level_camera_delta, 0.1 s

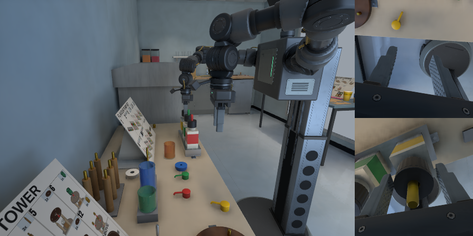R 49 314 1152, 0 100 0, 3 0 100, 61. L 132 204 589, 0 100 0, 5 0 100, 48. Base. Camera 486, 0 29 96, 100 1 0

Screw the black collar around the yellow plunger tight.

R500487500500489500505 L476549498500521500504 B500500500
